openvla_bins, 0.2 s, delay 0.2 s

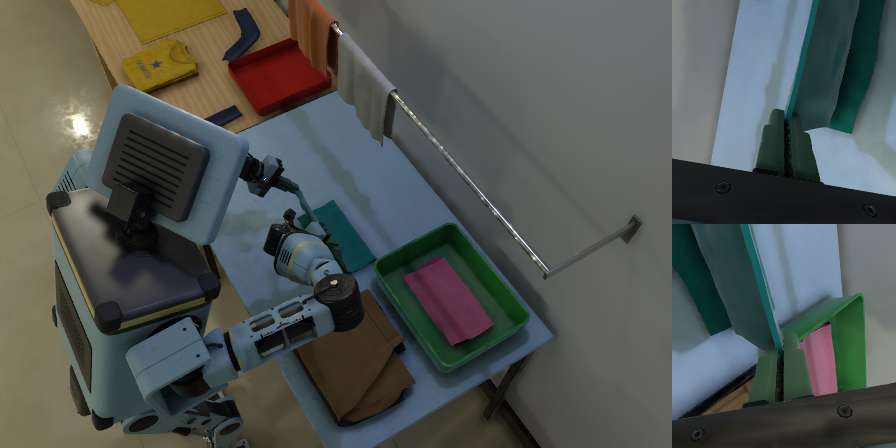R -9 56 1821, 63 6 78, 59 -69 -42, 3. L -122 -103 1917, 77 31 56, -59 69 43, 3. Base. Camera 1730, -1 -55 -84

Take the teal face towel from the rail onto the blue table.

118 141 137 126 127 129 2 117 142 137 128 128 128 0 128 128 128
